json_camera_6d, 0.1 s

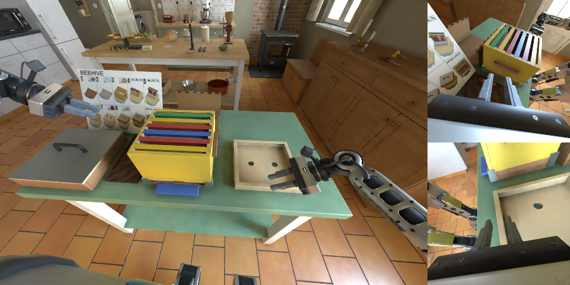R 208 138 498, -79 39 48, 7 -72 69, 29. L -401 -102 475, 82 26 50, 19 71 -68, 24. Base. Head 9 46. Camera 514, 0 -69 -72
{"right": {"position": [0.208, 0.138, 0.498], "rotation": [-0.613, -0.580, -0.537, 0.070, -0.717, 0.693], "gripper": 0.029}, "left": {"position": [-0.401, -0.102, 0.475], "rotation": [0.533, -0.658, -0.533, 0.192, 0.706, -0.681], "gripper": 0.024}, "base": [0.000, 0.000, 0.000], "head": [0.156, 0.802]}

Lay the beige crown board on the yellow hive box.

{"right": {"position": [0.208, 0.138, 0.498], "rotation": [-0.613, -0.580, -0.537, 0.071, -0.717, 0.693], "gripper": 0.029}, "left": {"position": [-0.401, -0.102, 0.475], "rotation": [0.533, -0.658, -0.532, 0.191, 0.706, -0.682], "gripper": 0.024}, "base": [0.000, 0.000, 0.000], "head": [0.153, 0.802]}
